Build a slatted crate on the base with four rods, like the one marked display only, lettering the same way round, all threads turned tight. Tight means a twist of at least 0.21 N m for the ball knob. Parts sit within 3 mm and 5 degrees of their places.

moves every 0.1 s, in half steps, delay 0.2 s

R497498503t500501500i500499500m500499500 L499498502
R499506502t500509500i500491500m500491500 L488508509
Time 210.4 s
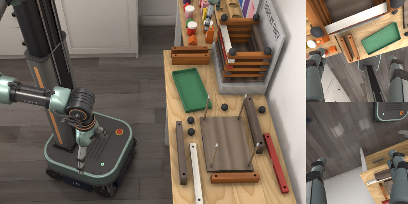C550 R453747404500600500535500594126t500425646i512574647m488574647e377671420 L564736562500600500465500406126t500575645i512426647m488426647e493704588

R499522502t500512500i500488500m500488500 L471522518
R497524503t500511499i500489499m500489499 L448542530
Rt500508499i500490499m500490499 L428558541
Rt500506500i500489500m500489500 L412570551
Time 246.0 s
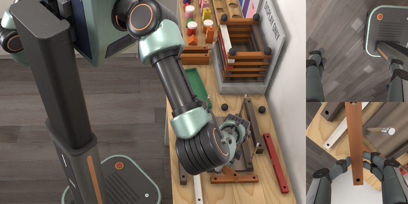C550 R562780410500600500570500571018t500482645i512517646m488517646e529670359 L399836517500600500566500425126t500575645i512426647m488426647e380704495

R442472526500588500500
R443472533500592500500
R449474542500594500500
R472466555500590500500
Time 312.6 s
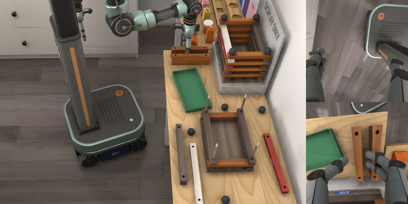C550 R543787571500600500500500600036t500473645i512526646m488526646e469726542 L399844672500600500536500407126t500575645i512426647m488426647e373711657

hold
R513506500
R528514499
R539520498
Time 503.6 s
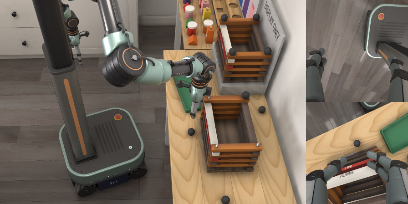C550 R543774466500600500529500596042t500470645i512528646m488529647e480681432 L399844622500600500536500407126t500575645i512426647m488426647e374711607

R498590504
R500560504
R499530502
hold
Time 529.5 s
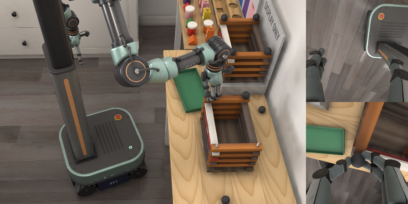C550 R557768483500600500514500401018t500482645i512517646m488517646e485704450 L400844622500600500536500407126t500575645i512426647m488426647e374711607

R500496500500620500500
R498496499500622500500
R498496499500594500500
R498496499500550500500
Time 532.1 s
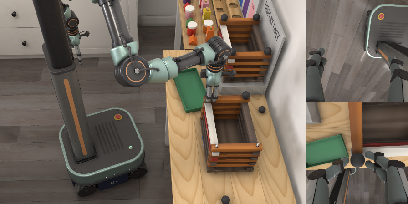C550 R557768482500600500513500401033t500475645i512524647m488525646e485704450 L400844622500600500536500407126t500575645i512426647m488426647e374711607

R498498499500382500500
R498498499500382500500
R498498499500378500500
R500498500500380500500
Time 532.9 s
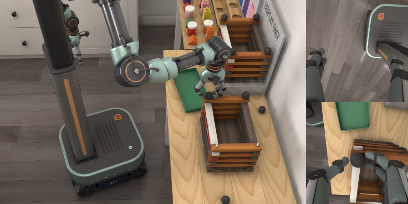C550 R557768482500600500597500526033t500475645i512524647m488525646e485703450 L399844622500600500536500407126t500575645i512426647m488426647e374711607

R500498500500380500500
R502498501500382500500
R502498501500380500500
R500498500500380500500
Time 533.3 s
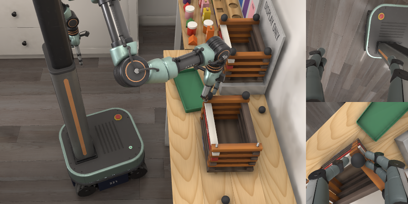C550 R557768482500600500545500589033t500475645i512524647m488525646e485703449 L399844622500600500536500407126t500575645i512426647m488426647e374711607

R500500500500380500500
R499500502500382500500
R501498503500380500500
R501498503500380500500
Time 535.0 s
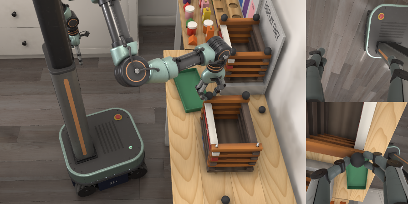C550 R558768482500600500404500471025t500478645i512521647m488521647e485704450 L399844622500600500536500407126t500575645i512426647m488426647e374711607

Rt500508498i500495499m500497500
Rt500521491i500486494m500489495
Rt500530485i500478490m500481491
R500498500499524502500m500481491
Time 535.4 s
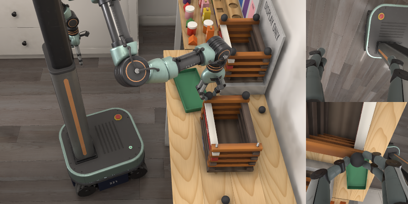C550 R557768482500600500404501471022t500479645i512519646m488517646e485704450 L399844622500600500536500407126t500575645i512426647m488426647e374711607

R500498500499570502500t500528486i500478491m500480492
R501498498498606499500
R499498497498618499500
R498498499498620499500
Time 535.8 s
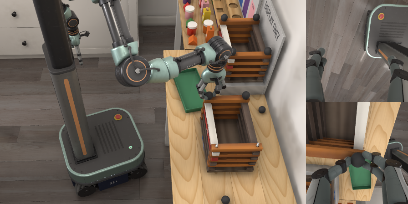C550 R558768482499600500400499491019t500481644i512518646m488516645e485704451 L400844622500600500536500407126t500575645i512426647m488426647e374711607

R498498499500622500500
R498498499500620500500
R496498498498618499500
R496498500498620499500
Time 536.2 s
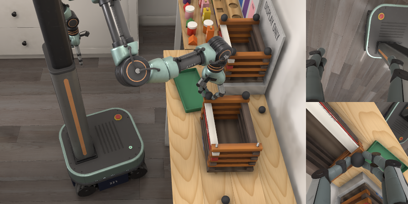C550 R558768482500600500427500569019t500482644i512518646m488516646e485704451 L400844622500600500536500407126t500575645i512426647m488426647e374711607

R497498501498620499500
R497498501500620500500
R496498503500618500500
R496498503498618499500
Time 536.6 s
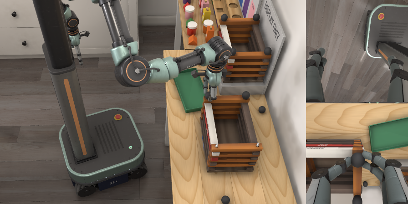C550 R558768482499600500514501599019t500482644i512518646m488516646e485704450 L400844622500600500536500407126t500575645i512426647m488426647e374711607

R496498503498618499500
R498498504500618500500
R498498504500620500500
R498498504500622500500
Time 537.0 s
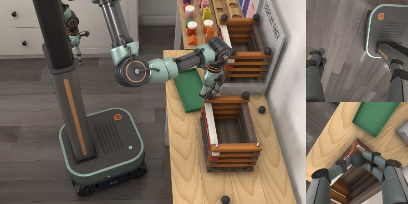C550 R557768482500600500577500564019t500482644i512518646m488516646e485704450 L400844622500600500536500407126t500575645i512426647m488426647e374711607

R500498504498620499500
R500498504500620500500
R500498504500618500500
R501498503500620500500
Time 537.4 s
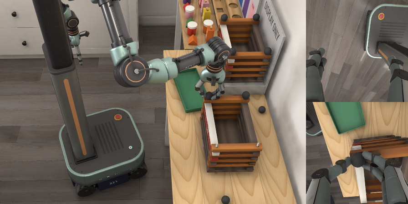C550 R557768482500600500599500484019t500482644i512518646m488516646e485704450 L399844622500600500536500407126t500575645i512426647m488426647e374711607

R503498504500620500500
R503498504500620500500
R504498502500620500500
R502498501500618500500
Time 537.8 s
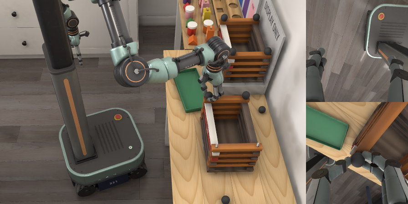C550 R557768482500600500554500416019t500482644i512518646m488516646e485704450 L399844622500600500536500407126t500575645i512426647m488426647e374711607

R502498501500618500500
R503498499500620500500
R503498499500620500500
R501498498500596500500
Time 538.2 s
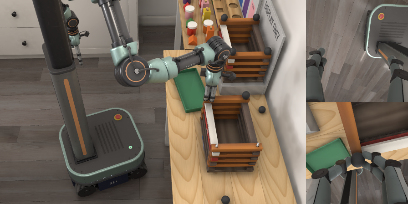C550 R557768483500600500473500404019t500482644i512518646m488516646e485704451 L399844622500600500536500407126t500575645i512426647m488426647e374711607

R500498500500552500500
hold
R500498500
Rt500527487i500477490m500480491
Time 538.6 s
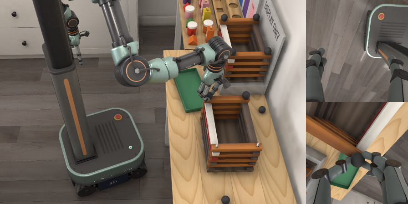C550 R558768482500600500421500439019t500482644i512518646m488516646e485704451 L399844622500600500536500407126t500575645i512426647m488426647e374711607

Rt500514495i500488496m500489496
Rt500501500i500499500m500499500
Rt500499500i500501500m500501500
Rt500498500i500502500m500502500
Rt500497500i500503500m500503500
hold
Rm500502500
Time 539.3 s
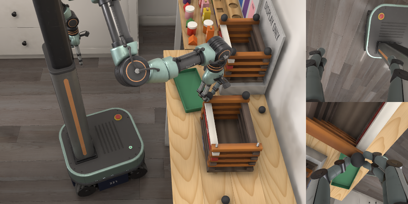C550 R558768482500600500420500439024t500479645i512521646m488519646e485704451 L399844622500600500536500407126t500575645i512426647m488426647e374711607

Ri500502500m500503500
Rt500499500m500503500
Rt500498500
R499498502500474500500i500501500m500502500
R499498502500430500500
R497498501500394500500
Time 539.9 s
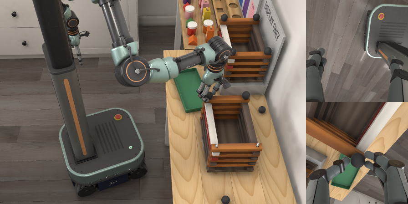C550 R558768482500600500420500439030t500476645i512524647m488523646e485704451 L399844622500600500536500407126t500575645i512426647m488426647e374711607

R497498501500380500500
R497498501500380500500
R497498501500382500500
R497498501500380500500
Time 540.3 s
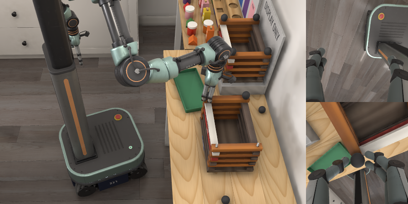C550 R558768482500600500473500404032t500475645i512524647m488524646e485704451 L399844622500600500536500407126t500575645i512426647m488426647e374711607

R497498501500378500500
R497500501500380500500
R498500499500382500500
R498498499502382501500
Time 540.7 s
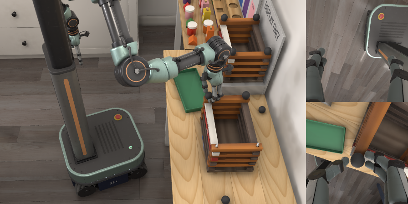C550 R557768482500600499554500416032t500475645i512524647m488524646e485704451 L399844622500600500536500407126t500575645i512426647m488426647e374711607

R498498499502380501500
R498498499500380500500
R498498499500380500500
R500498500500378500500
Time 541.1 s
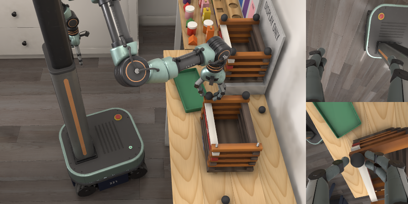C550 R557768482500600500599500485032t500475645i512524647m488524646e485704450 L399844622500600500536500407126t500575645i512426647m488426647e374711607

R500500500500378500500
R499498502500406500500
R499498502500452500500
hold
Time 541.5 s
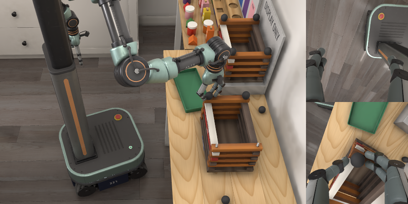C550 R557768482500600500576500565032t500475645i512524647m488524646e485704450 L399844622500600500536500407126t500575645i512426647m488426647e374711607

hold
R499498502500500500500
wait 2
Rt500507500i500492500m500492500
Rt500502500i500498500m500498500
Rt500512496i500490497m500491497
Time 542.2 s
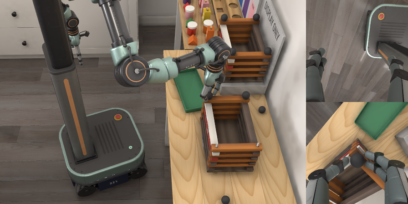C550 R557768482500600500560500580032t500475645i512524647m488524646e485704450 L399844622500600500536500407126t500575645i512426647m488426647e374711607

Rt500499500i500495500m500496500
Ri500500501m500500501
Rt500509497i500494498m500494498
R498498499t500522491i500486494m500486495
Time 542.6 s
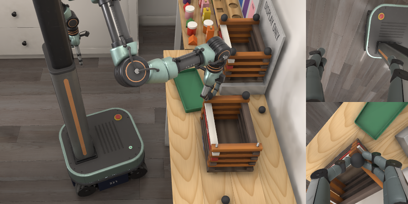C550 R557768482500600500560500580023t500479645i512518646m488519646e485704450 L399844622500600500536500407126t500575645i512426647m488426647e374711607

Rt500529486i500479490m500479491
R497498501500526500500t500526487
R499498502500570500500t500527487i500478491m500479491
R499496502500606500500
R499496502500618500500t500526487
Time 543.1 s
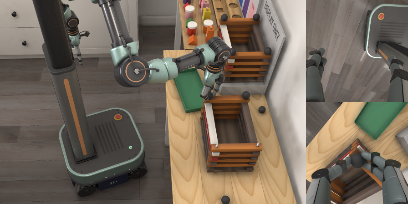C550 R557768482500600500565500576018t500482644i512517645m488517645e485704450 L399844622500600500536500407126t500575645i512426647m488426647e374711607

R499498502499622502500
R499498502499618502500
R499496502498620499500
R499496502498620499500
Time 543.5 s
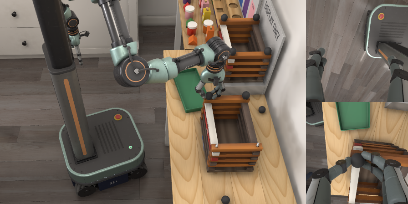C550 R557768482500600500600500508018t500482644i512517646m488517645e485704450 L399844622500600500536500407126t500575645i512426647m488426647e374711607

R499496502500622500500
R499496502500620500500
R499496502500622500500
R500496500500622500500
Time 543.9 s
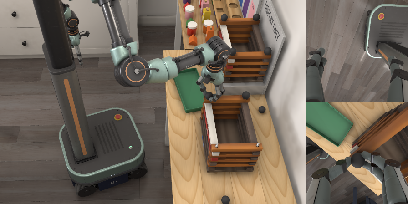C550 R557768482500600500572500431018t500482644i512517646m488517645e485704450 L400844622500600500536500407126t500575645i512426647m488426647e374711607

R500496500500600500500
R499496502500562500500
R497496501500534500500
R497496501500516500500
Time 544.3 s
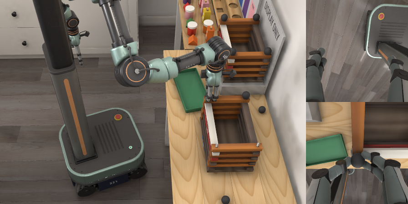C550 R557768482500600500500500400018t500482644i512516646m488517645e485704451 L400844622500600500536500407126t500575645i512426647m488426647e374711607

R497496501500510500500
hold
hold
Rt500520491i500484494m500484494
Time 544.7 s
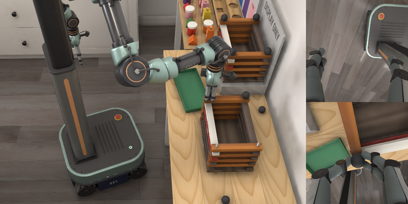C550 R558768482500600499485499401018t500482644i512516646m488517645e485705451 L400844622500600500536500407126t500575645i512426647m488426647e374711607

Rt500507497i500494498m500494498
Rt500499500i500501500m500501500
Rt500498500i500502500m500502500
Rt500498500i500503500m500503500
Rt500497500i500504500m500504500
Rt500495500i500507500m500505500
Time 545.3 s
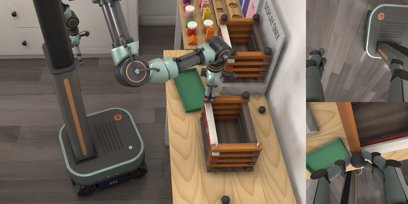C550 R558768482500600499484499401023t500479645i512519646m488520646e485704451 L400844622500600500536500407126t500575645i512426647m488426647e374711607

Rt500495500i500507500
Rt500497501i500504501m500503501
hold
hold
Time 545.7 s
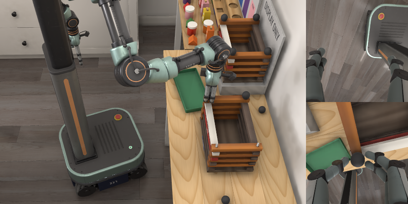C550 R557768482500600500483500401034t500474645i512526646m488524646e485704451 L399844622500600500536500407126t500575645i512426647m488426647e374711607

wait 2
R500478496500492500500t500497500i500503500m500503500
R503454490500480500500
R507430479500458500500
R509418469502438501500
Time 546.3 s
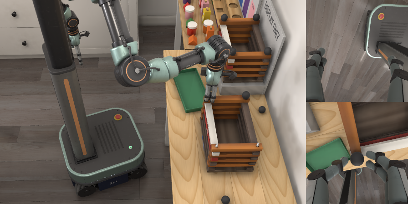C550 R558765482500600500487500401038t500472646i512528647m488527647e485703450 L399844622500600500536500407126t500575645i512426647m488426647e374711607

R513408462502426501500
R513410462502428501500
R511426470500440500500
R507450481500460500500
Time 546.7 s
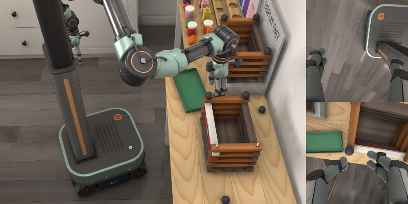C550 R560749475500600500531500405042t500470646i512529647m488529647e490686438 L399844622500600500536500407126t500575645i512426647m488426647e374711607

R504474493500480500500
R501488498
hold
hold
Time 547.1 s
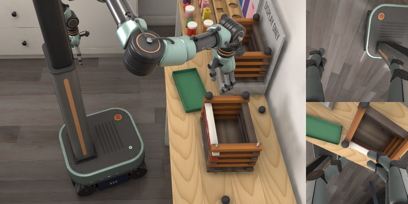C550 R561740471500600500553500415042t500470646i512529647m488529647e495667431 L399844622500600500536500407126t500575645i512426647m488426647e374711607

hold
R497498501
B500498503
B499492514
B498482529
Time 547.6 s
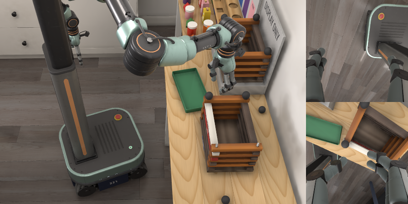C550 R562740471500600500553500415042t500470646i512529647m488529647e495666431 L400844622500600500536500407126t500575645i512426647m488426647e374711607

B498472544
B498465556
B498459567
B497455573
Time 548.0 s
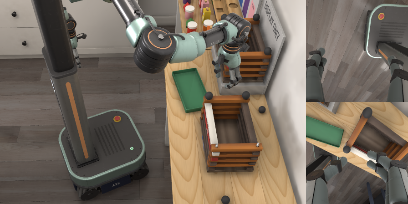C550 R570739477500600500561499420042t500470646i512529647m488529647e512666430 L395844612500600500544500410126t500575645i512426647m488426647e371711591

B497453575
B498454575
B498455573
B498460566
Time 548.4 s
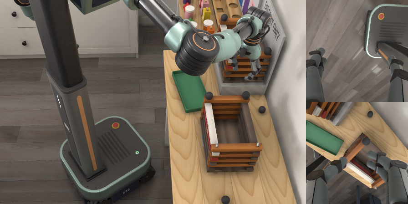C550 R589740490500600500576500435042t500470646i512529647m488529647e542666433 L390843586500600500562500421126t500575645i512426647m488426647e371711561

B498467554
B498474542
B499483528
B499493513
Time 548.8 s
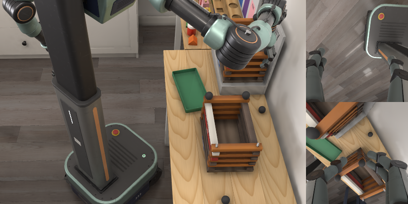C550 R602740504500600500585500448042t500470646i512529647m488529647e561666438 L390843566500600500574501432126t500575645i512426647m488426647e374711542

hold
hold
hold
hold
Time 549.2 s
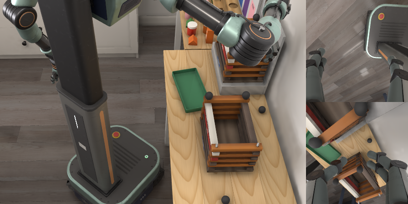C550 R606740509500600500588500452042t500470646i512529647m488529647e568666441 L390843560500600500577500436126t500575645i512426647m488426647e376711535

hold
hold
hold
hold
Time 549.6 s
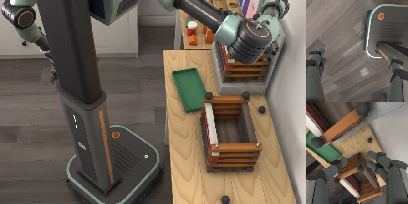C550 R605740509500600500588500452042t500470646i512529647m488529647e567666441 L390844561500600500577500436126t500575645i512426647m488426647e375711535

hold
R501512497500488500500
R509530492500476500500
R517552486500460500500
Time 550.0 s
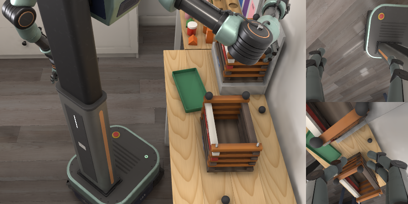C550 R605740509500600500588500452042t500470646i512529647m488529647e567666441 L390844560500600500577500436126t500575645i512426647m488426647e376711535

R524568482500446500500
R529588479500430500500
R532598477501420497500
R533604474501416497500
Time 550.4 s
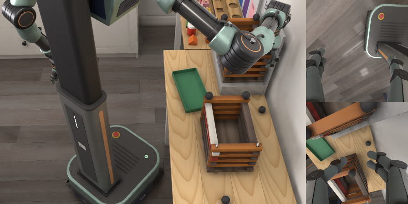C550 R609750506499600500597501477042t500470646i512529647m488529647e563679443 L390844560500600500577500436126t500575645i512426647m488426647e376711535

R535602473499418498500
R534600475499418498500
R534598475501420497500
R529594479501434497500
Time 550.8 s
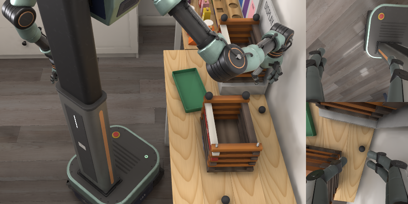C550 R616771501499600500595501533042t500470646i512529647m488529647e557696451 L390844560500600500577500436126t500575645i512426647m488426647e376711535

R521584484499452498500
R511570491499470498500
R505550497499484498500
R502524499
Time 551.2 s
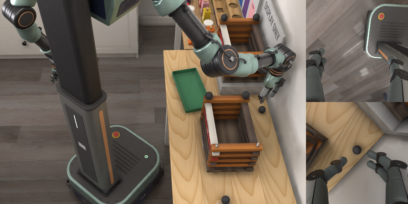C550 R622791497499600500570500571042t500470646i512529647m488529647e555705463 L390844560500600500577500436126t500575645i512426647m488426647e376711535

hold
hold
R497498499
hold
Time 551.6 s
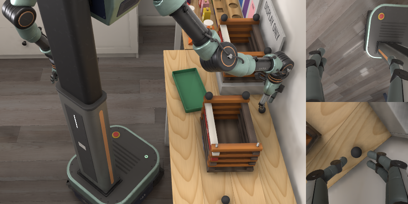C550 R623798496500600500565500576042t500470646i512529647m488529647e555706469 L390844560500600500577500436126t500575645i512426647m488426647e376711535

hold
R497518499
R494540499
R493546500
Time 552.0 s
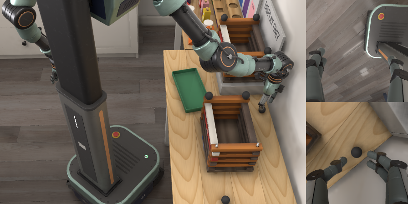C550 R622798496500600500565500576042t500470646i512529647m488529647e555707469 L390844560500600500577500436126t500575645i512426647m488426647e376711535

R497540502
R498522501
hold
R499498498
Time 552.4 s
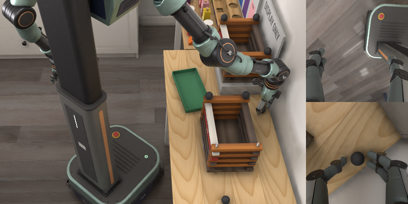C550 R622807496500600500565500576042t500470646i512529647m488529647e556708476 L390844560500600500577500436126t500575645i512426647m488426647e376711535

hold
Rt500504500i500495500m500495500
Rt500512500i500487500m500488500
Rt500504500i500497500m500498500
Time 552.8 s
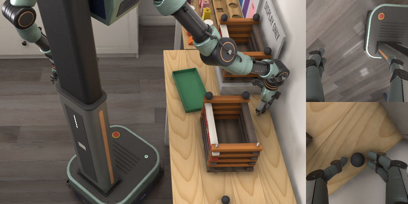C550 R622808496500600500565500576041t500470646i512529647m488529647e556708477 L390844560500600500577500436126t500575645i512426647m488426647e376711535

Rt500509497i500492498m500493498
Rt500504500i500495500m500496500
Rt500507498i500493498m500494498
Rt500517493i500486495m500487495
